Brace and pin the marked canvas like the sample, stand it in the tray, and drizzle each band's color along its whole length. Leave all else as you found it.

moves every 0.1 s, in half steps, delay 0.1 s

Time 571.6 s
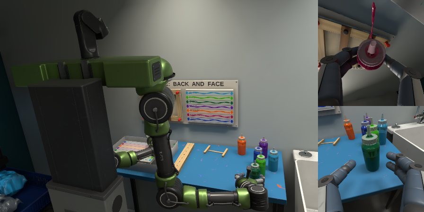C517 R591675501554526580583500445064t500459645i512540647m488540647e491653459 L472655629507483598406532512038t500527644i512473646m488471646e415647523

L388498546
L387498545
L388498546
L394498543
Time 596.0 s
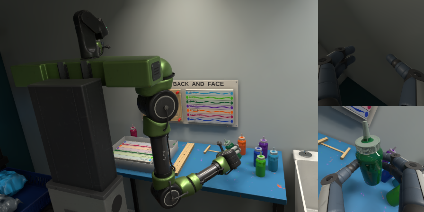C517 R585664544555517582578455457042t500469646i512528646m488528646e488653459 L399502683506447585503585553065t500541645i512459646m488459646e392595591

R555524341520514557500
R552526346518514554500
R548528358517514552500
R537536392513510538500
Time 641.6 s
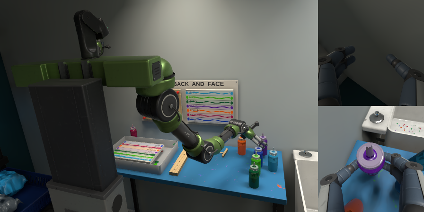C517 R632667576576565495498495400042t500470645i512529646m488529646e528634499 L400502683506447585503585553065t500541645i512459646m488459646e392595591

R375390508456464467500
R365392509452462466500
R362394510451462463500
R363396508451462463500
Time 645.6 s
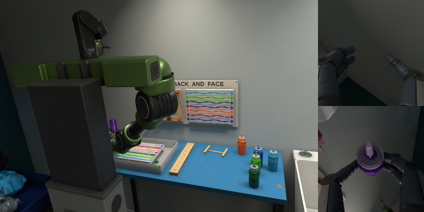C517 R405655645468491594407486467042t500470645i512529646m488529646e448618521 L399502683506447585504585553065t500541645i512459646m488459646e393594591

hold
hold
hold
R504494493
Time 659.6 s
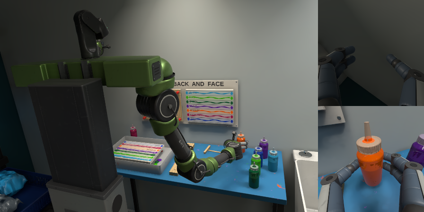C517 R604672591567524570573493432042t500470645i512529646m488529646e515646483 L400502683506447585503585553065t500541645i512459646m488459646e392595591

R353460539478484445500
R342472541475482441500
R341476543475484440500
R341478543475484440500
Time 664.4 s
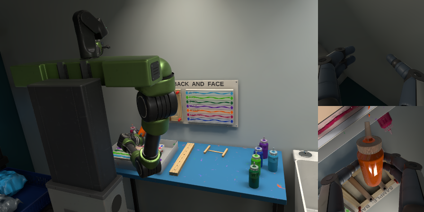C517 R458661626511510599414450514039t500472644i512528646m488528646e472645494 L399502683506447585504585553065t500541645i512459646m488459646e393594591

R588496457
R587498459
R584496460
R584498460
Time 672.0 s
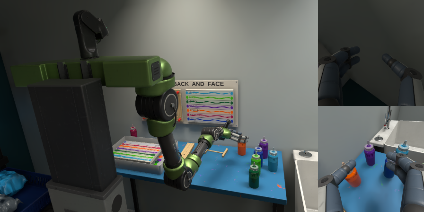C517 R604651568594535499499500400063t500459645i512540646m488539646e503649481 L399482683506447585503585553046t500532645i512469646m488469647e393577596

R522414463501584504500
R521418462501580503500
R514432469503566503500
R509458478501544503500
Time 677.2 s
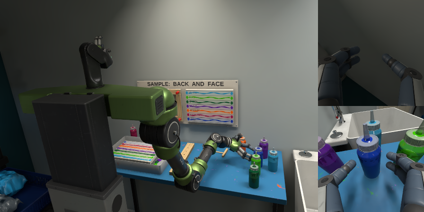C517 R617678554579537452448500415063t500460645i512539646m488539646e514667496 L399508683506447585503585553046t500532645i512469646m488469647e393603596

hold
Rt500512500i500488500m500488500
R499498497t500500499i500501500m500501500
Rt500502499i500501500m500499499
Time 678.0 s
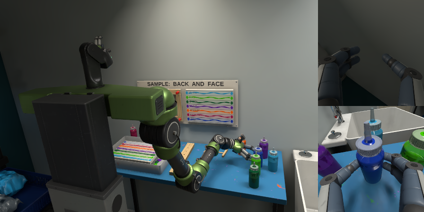C517 R619679553579537452448500415043t500470645i512530646m488530646e515667496 L399508683506447585503585553046t500532645i512469646m488469647e393603596

R493462502498498499500i500494499m500492499
R469440519487492496500i500494499
R434430542471482493500
R400436562455474490500
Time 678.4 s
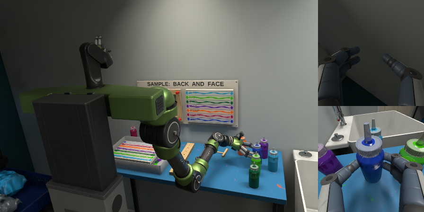C517 R615672556582533453451495413042t500470645i512529646m488530647e513668496 L399508683506447585503585553046t500532645i512469646m488469647e393603596

R379446576445470487500
R370456582440468483500
R368460583438468482500
R369462582438466482500
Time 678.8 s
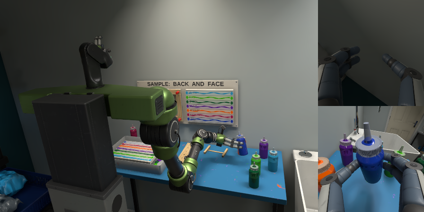C517 R594663570592511461466469411042t500470645i512529646m488529647e504669498 L399508683506447585503585553046t500532645i512469646m488469647e393603596

R369462582441466481500
R369462582442466479500
R369462582442466477500
R369462580440466477500
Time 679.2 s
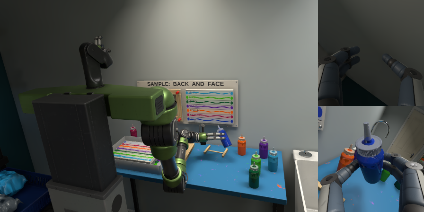C517 R572656585597490480478443421042t500470645i512529646m488529647e496670499 L399508683506447585503585553046t500532645i512469646m488469647e393603596

R369460580441466475500
R369460580442466473500
R371460580444466471500
R371460580445466470500
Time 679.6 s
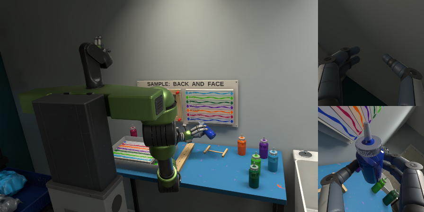C517 R550649599596472507481422441042t500470645i512529646m488529647e489670500 L399508683506447585504585553046t500532645i512469646m488469647e393603596

R372462578445466468500
R368468577445464468500
R365476574446464466500
R362488569447464464500
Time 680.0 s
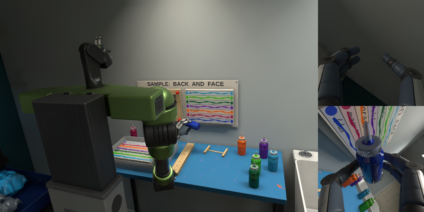C517 R527644614585462536475410463042t500470645i512529646m488529647e484668503 L399508684506447585504585553046t500532645i512469646m488469647e393603596

R361498566447466462500
R360508562450466461500
R359514560450466461500
R358520557452464459500
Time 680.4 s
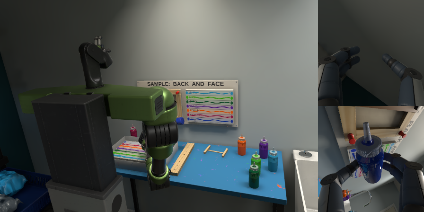C517 R503645626566460563460410485042t500470645i512529646m488529647e478667504 L399508684506447585504585553046t500532645i512469646m488469647e393603596

R358520557452464459500
R357518559455464458500
R357516559455466456500
R357518559456466454500
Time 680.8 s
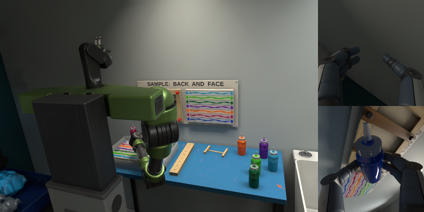C517 R478648636542467585440420498042t500470645i512529646m488529647e472664507 L399508683506447585504585553046t500532645i512469646m488469647e393603596

R359516560457466452500
R359516560458466453500
R359516560459466451500
R359516560462466450500
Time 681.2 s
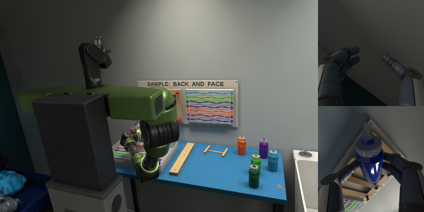C517 R454652647517482597420440502042t500470645i512529646m488529647e464658514 L399508684506447585504585553046t500532645i512469646m488469647e393603596

R357516559462466448500
R361516558463468450500
R369516554467470454500
R403522540475478467500
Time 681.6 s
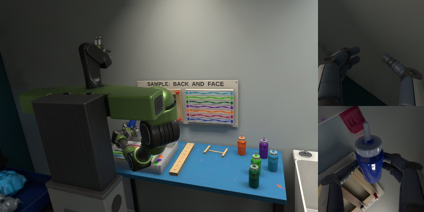C517 R429656658496501600406465496042t500470645i512529646m488529647e454644524 L399508684506447585504585553046t500532645i512469646m488469647e393603596

R443530521484484478500
R479524506
R494512498
R501500496
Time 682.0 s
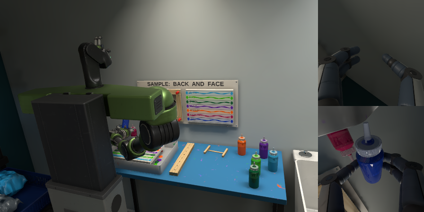C517 R421661661490509599404474492042t500470645i512529646m488529647e451637529 L399508684506447585504585553046t500532645i512469646m488469647e393603596

hold
hold
hold
hold
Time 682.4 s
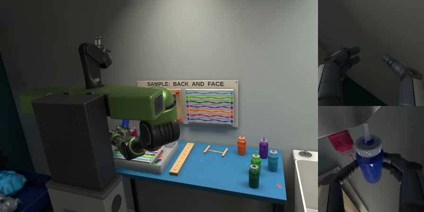C517 R421661661489509599404474492042t500470645i512529646m488529647e450636529 L399508683506447585504585553046t500532645i512469646m488469647e393603596

hold
R504494495
hold
hold
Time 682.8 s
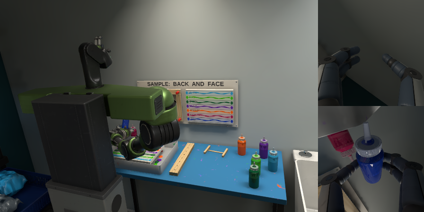C517 R422661661489509599404474492042t500470645i512529646m488529647e451637529 L399508684506447585504585553046t500532645i512469646m488469647e393603596

hold
hold
R513496485t500516495i500490498m500488497
R529496474t500524491i500483496m500481495
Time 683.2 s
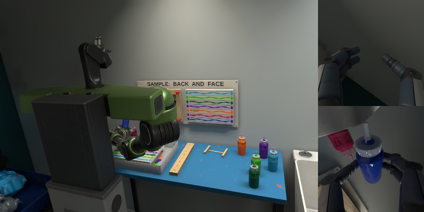C517 R422660661489509599404474492042t500470645i512529646m488529647e451637528 L399508684506447585504585553046t500532645i512469646m488469647e393603596

R559498460t500527490i500481495m500479494
R585498452i500480495m500478494
R603498447m500478493
R610496445
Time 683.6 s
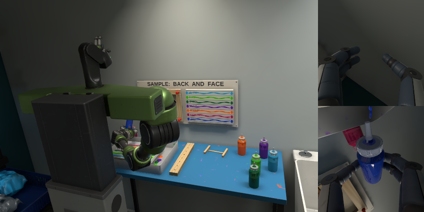C517 R434661654489509599404474492040t500472644i512529646m488529646e459652519 L399508683506447585504585553046t500532645i512469646m488469647e393603596

R612496446
R611496448
R607496448
R604496452
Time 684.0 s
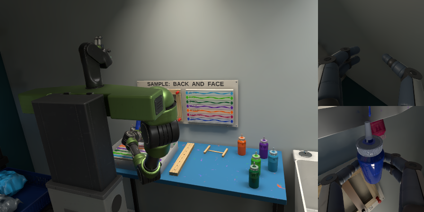C517 R452660646489509599404474492040t500472644i512528646m488529646e470663508 L399508683506447585504585553046t500532645i512469646m488469647e393603596

R597496454
R590498456
R588498457
R585498458
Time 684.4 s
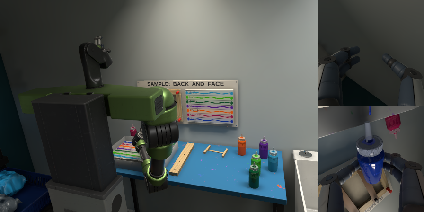C517 R468660639489509599404474492040t500472644i512528646m488529646e477669500 L399508683506447585504585553046t500532645i512469646m488469647e393603596

R587498459
R587498459
R587498459
R584496460
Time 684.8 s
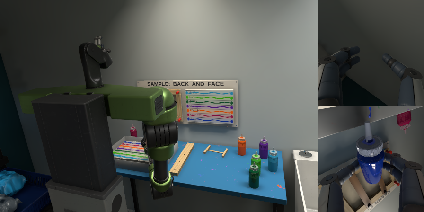C517 R482661632489509599404474492040t500472644i512528646m488529646e483673492 L399508683506447585504585553046t500532645i512469646m488469647e393603596

R573496463
R560496469
R538498481
R518498489
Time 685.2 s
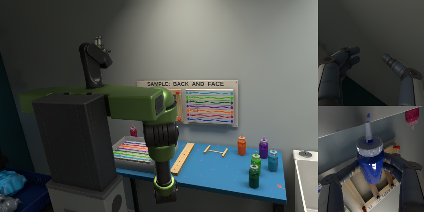C517 R493660627489509599404474492040t500472644i512528646m488529646e486675487 L399508683506447585504585553046t500532645i512469646m488469647e393603596

hold
hold
hold
hold
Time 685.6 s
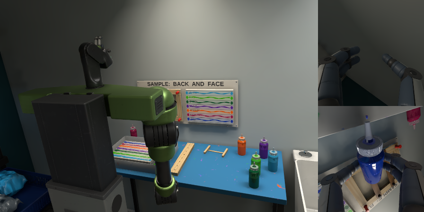C517 R494660627489509599404474492040t500472644i512528646m488529646e486675487 L399508684506447585504585553046t500532645i512469646m488469647e393603596

hold
hold
R501500498
hold
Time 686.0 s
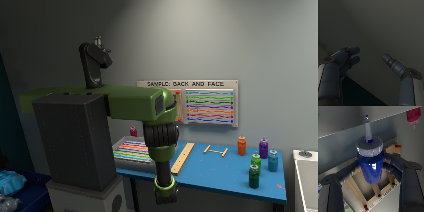C517 R494660627489509599404474492040t500472644i512528646m488529646e486675487 L399508683506447585504585553046t500532645i512469646m488469647e393603596

hold
hold
hold
hold
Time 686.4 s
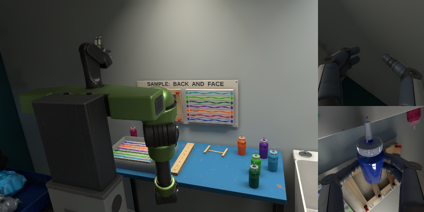C517 R494661627489509599404474492040t500472644i512528646m488529646e486675487 L399508684506447585504585553046t500532645i512469646m488469647e393603596

Ri500479494
hold
hold
hold
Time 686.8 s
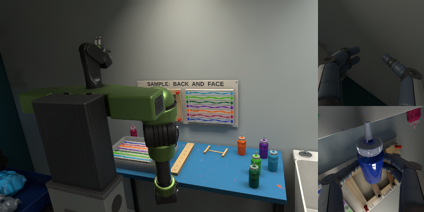C517 R494661627489509599404474492040t500472644i512528646m488529646e486675487 L399508684506447585504585553046t500532645i512469646m488469647e393603596

hold
hold
hold
hold
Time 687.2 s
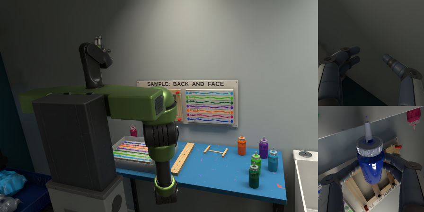C517 R494661627489509599404474492040t500472644i512528646m488529646e486675487 L399508684506447585504585553046t500532645i512469646m488469647e393603596

hold
hold
hold
hold
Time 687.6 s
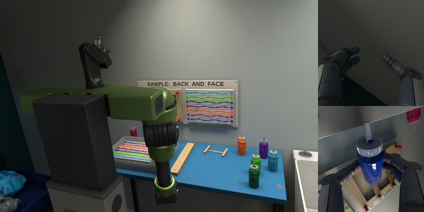C517 R494661627489509599404474492040t500472644i512528646m488529646e486675487 L399508684506447585504585553046t500532645i512469646m488469647e393603596

R505480497501502503500t500522493i500482495m500481495
R511458499504504506500t500518495i500485496m500484496
R535424501515512519500t500514497i500488497m500487497
R562400503525522533500t500512497i500489497m500488497
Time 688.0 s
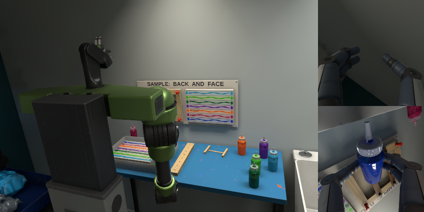C517 R495655627491506599405471494040t500471644i512528646m488529646e487675488 L399508683506447585504585553046t500532645i512469646m488469647e393603596

R584380506536528545500t500511498i500490498m500490498
R595374505538532550500t500511498i500492498
R605378500544534554500t500510498m500491498
R616390491547536557500i500493498m500492498
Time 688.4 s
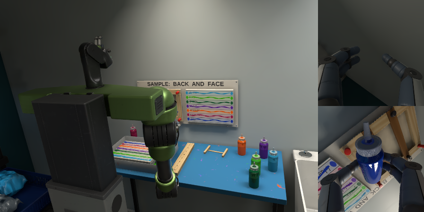C517 R511635628510485598416446500041t500470645i512528646m488529646e488672496 L399508684506447585504585553046t500532645i512469646m488469647e393603596

R631414479549538558500t500510498
R641434466551540556500
R648458453554540555500t500509498i500494499m500493499
R648474445556540554500
